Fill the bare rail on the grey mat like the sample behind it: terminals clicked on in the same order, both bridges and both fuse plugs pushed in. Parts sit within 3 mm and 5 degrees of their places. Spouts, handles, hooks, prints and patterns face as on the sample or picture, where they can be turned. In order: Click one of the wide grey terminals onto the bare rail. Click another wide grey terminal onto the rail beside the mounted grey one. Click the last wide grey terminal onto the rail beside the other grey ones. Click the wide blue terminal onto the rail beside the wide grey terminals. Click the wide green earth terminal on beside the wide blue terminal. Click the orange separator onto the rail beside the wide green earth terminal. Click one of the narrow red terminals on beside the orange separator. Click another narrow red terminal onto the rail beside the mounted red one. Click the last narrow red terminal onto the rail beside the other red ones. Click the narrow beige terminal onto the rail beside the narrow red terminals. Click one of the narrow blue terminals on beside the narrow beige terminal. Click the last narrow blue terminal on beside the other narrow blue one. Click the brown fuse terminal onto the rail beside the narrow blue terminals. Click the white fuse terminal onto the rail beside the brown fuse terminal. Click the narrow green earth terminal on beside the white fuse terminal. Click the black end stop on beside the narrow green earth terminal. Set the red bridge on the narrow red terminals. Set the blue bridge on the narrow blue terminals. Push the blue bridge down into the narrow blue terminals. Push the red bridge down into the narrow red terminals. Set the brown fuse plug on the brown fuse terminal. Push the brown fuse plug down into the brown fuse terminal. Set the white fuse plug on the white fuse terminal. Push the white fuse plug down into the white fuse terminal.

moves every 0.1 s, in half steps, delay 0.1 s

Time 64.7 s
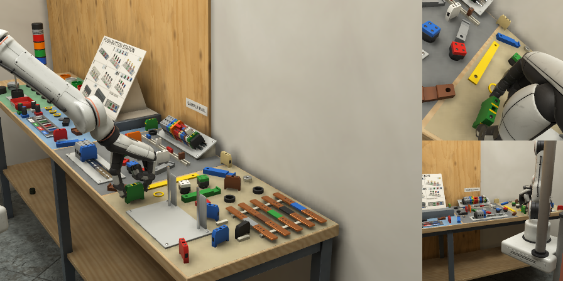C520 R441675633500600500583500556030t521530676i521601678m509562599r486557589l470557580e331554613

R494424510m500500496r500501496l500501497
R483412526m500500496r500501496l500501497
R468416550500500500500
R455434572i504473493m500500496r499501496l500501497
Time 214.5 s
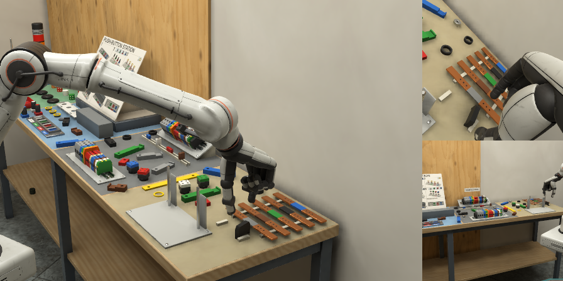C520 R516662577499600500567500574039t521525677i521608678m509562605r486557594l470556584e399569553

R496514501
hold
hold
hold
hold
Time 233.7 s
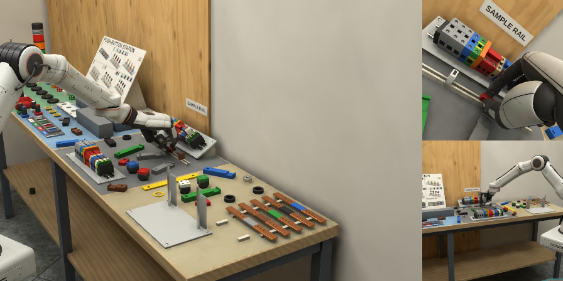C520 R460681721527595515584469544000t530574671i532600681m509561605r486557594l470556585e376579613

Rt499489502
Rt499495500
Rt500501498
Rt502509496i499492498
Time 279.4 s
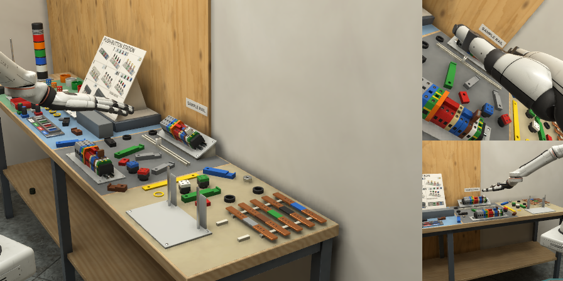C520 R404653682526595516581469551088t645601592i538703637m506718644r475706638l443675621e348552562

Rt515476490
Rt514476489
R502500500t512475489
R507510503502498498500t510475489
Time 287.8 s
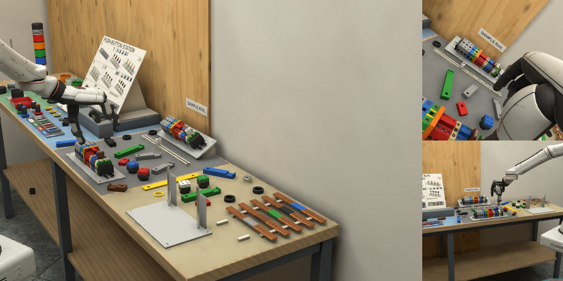C520 R412650693526595515581470550070t521503677i521627678m509562605r486557594l470555585e351554573

R558516581502504500500t500512500i500488500
R558516581502504500500t500510500i500488500
R558516581502506500500t500509500i500488500
R558516581504506499500t500510500i500495500
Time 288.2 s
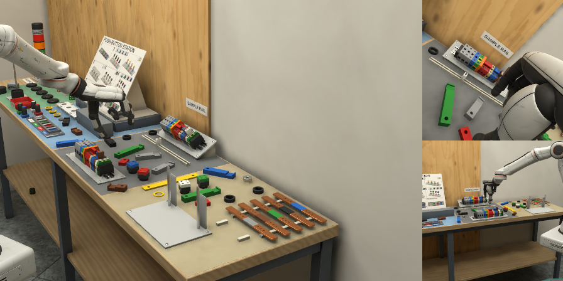C520 R425654711525596513584472547049t521517677i521611678m509562605r486557594l470555585e357560592

R557518579504504499500t500509500i500495500
R557520577503504497500t500500499i500496500
R555530572503504497500t501507499i501486498m500500497r500501497l500500497
R550538565504504499500t500503500i500499500m500501500r500501500l501500500
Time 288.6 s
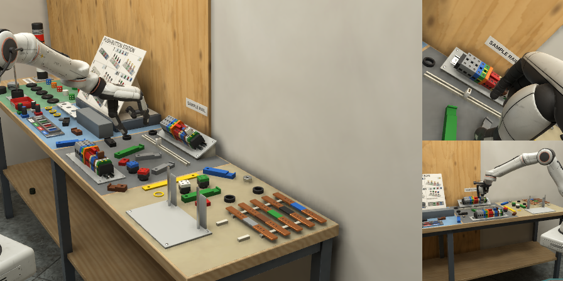C520 R438661729525596512585472544035t522525676i522601677m509562604r486557593l470556583e364572609

R540542548t500508499i500494499m500500499r500500499l500500499
R529540530t499500501i499506501m500500502r500500502l500500501
R518532514503502497500t500499500r500500501l500500501
R510524506
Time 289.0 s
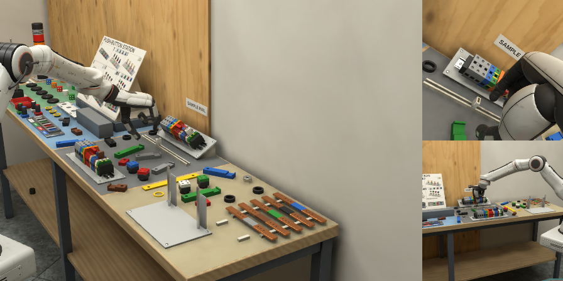C520 R444668735526596512586472542034t521528677i521604678m509562605r486557594l469556584e369581618

R502512502
hold
hold
hold
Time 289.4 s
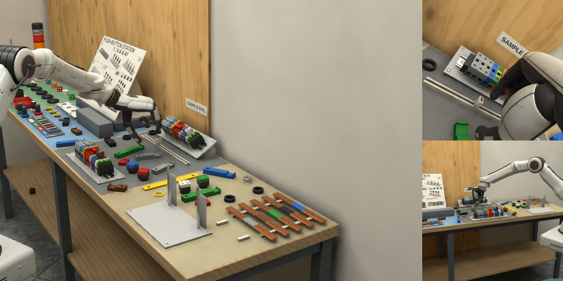C520 R444670736526596513586471542036t522527676i521606678m509562605r486557594l469555585e369582618

Rt506510501i504508500
Rt503511501i504509500
R502498498t503518499i504509500
Rt501521497i504509500
Rt502521496i504508500
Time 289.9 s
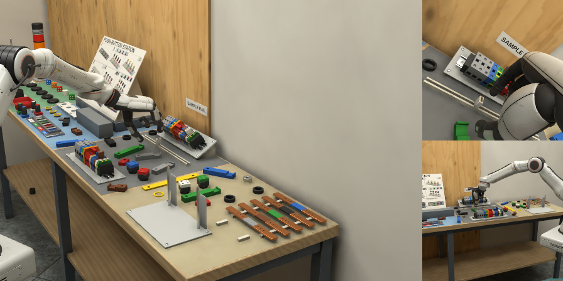C520 R444670736526596513586470542026t525541677i525615678m509562605r486557594l469555585e369582618

Rt503519496i504505500
Rt503518496i502502500
Rt503517495
Rt502514496
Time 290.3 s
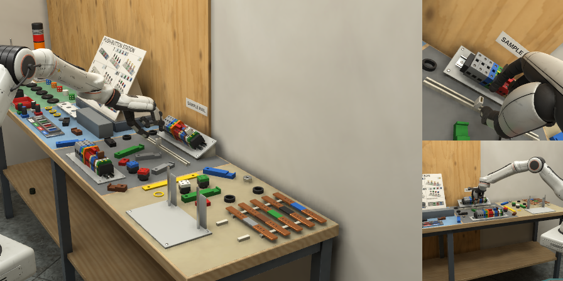C520 R444670736526596513586470542004t529566672i530622678m509562605r486557594l469555585e369582618

Rt501508497
hold
hold
R507508503500498500500
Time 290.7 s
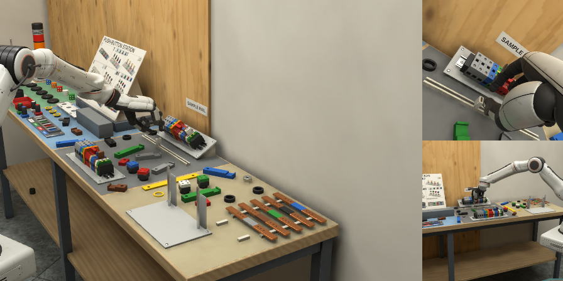C520 R444670736526596513586470542000t530577668i530622678m509562605r486557594l469555585e369582618

R513520505500496500500
R515532505
R512534506500498500500
R507530503
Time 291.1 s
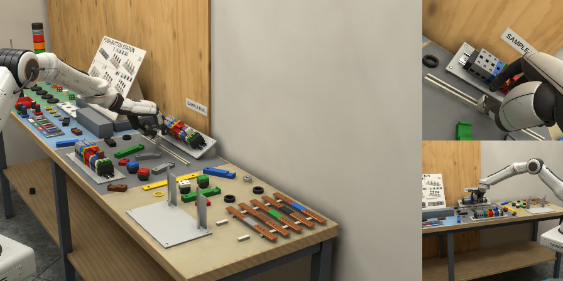C520 R447677738526596513585471544000t530577668i530622678m509562605r486557594l469555585e371585621

R504520499
R502510498
hold
hold
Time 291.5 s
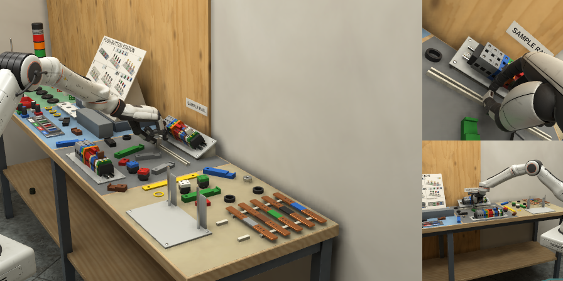C520 R447680738526596513585471544000t530577668i530622678m509562605r486557594l469555585e372587622

hold
hold
Ri500490500
Ri502493501
Ri503489500
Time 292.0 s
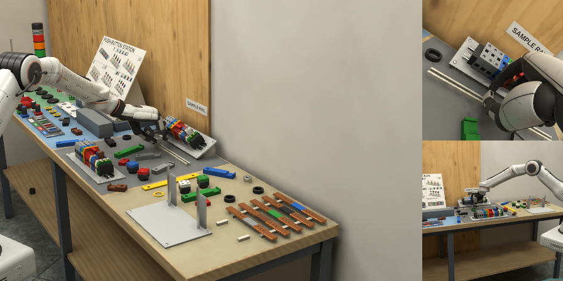C520 R447680738526596513585471544000t530577668i530615679m509562605r486557594l469555585e372587622

Ri503488499
Ri503488499
Ri502488499
Rt500503499i501488499
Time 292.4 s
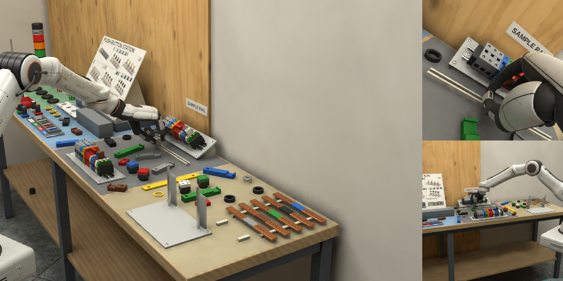C520 R448679738526596513585471544000t530575669i534611678m509562605r486557594l469555585e372587622

Rt501505498
Rt501507497
hold
hold
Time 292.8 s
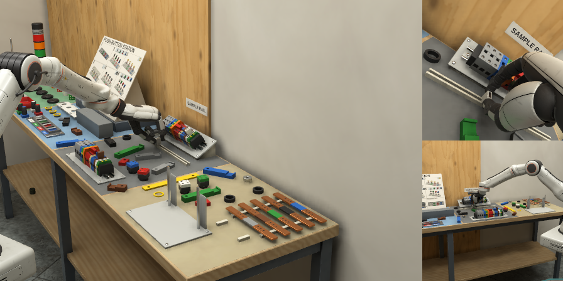C520 R448679738526596513585471544000t531575669i536610679m509562605r486557594l469555585e372587622

Rt498503498i495495501
hold
Rt497504497
Rt499504498
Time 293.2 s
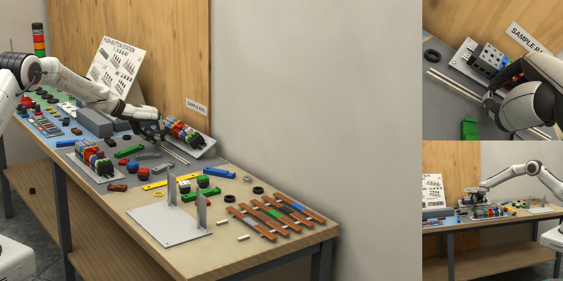C520 R448679738526596513585471544000t529576668i532612680m509562605r486557594l469555585e372587622

Rt500504498i498494500
hold
Rt500503499i497494500
hold
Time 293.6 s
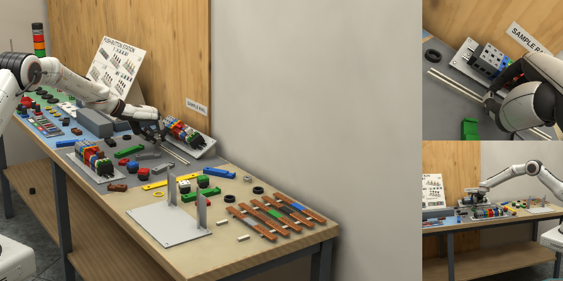C520 R447680738526596513585471544000t529577668i530612680m509562605r486557594l469555585e372587622

hold
Rt503500500i502496499
Rt504500500i502488499
Rt505500500
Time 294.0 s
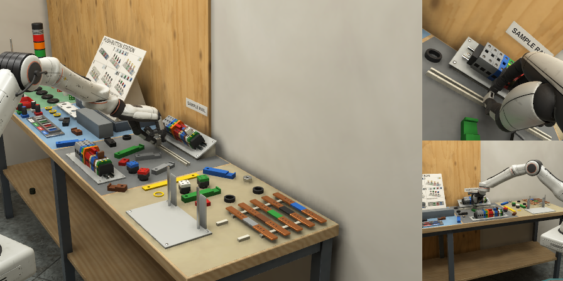C520 R447680738526596513585471544000t531576668i530612680m509562605r486557594l469555585e372587622

Rt502501499
Rt500502498
Rt500504498
Rt500505498
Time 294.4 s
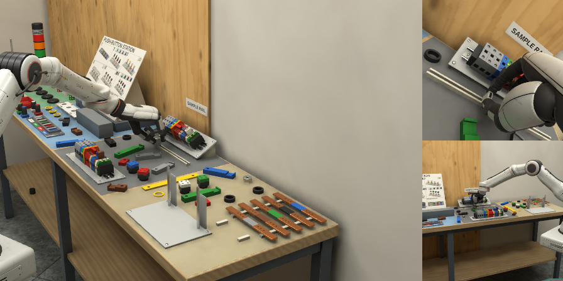C520 R448679738526596513585471544000t531574669i531610680m509562605r486557594l469555585e372587622

hold
hold
Rt498502499i499496499
Rt498504499i500488499
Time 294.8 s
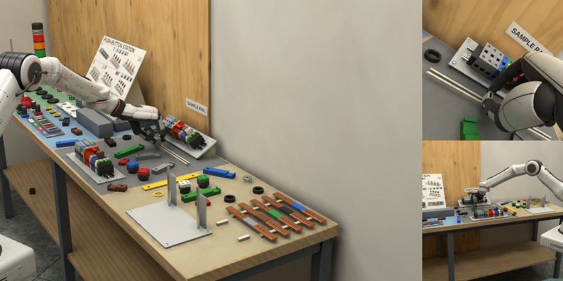C520 R448679738526596513585470544000t531575669i530610680m509562605r486557594l469555585e372587622

Rt497505498
Rt498506497i500488499
Rt500506497
Rt501507497
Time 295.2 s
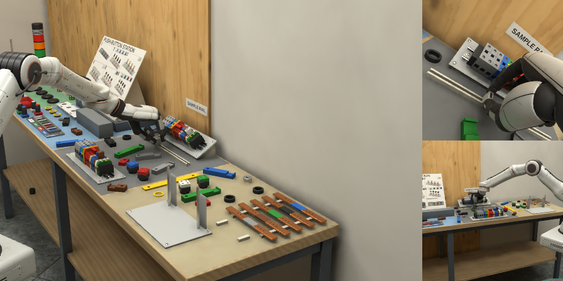C520 R447679738526596513585470544000t529576669i531610680m509562605r486557594l469555585e372587622

hold
hold
hold
R499482496
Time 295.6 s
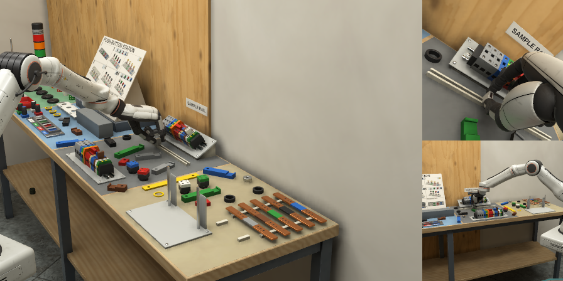C520 R447679738526596513585471544000t529576669i531611680m509562605r486557594l469555585e372587622

R497462495
R491434490
R485416481
R475412463500498500500
